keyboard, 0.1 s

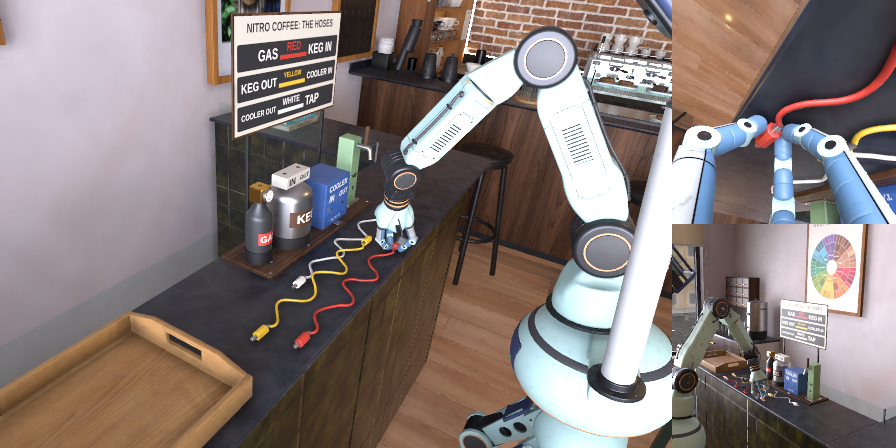R 195 600 1066, 8 93 35, -92 -7 40, 12, tips 0 -28 147, 6 3 148, -7 3 148. Base. Camera 1538, 4 46 89, 100 -9 0

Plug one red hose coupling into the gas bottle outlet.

> x12 thumb 0 5 -3 index -8 -5 -6 middle 8 -5 -6
